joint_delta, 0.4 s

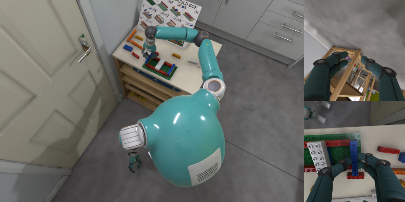R joints 116 55 -72 90 92 -91 29, 576 -114 819, 4 2 -100, 85 52 4, 10, tips 0 -14 145, 12 14 146, -12 13 146. L joints 47 15 -123 27 -77 51 -42, 7 320 234, -68 31 -66, 1 -90 -43, 30, tips 0 24 146, 12 -23 147, -12 -23 147. Torso joints 318. Base. Camera -109 263 1828, 35 -21 -91, -48 -88 2

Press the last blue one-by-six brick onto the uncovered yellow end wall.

R507500484496508508497490t500515493i500488495m500486494 L499499500498500500499499t500500499i500500500m500500500
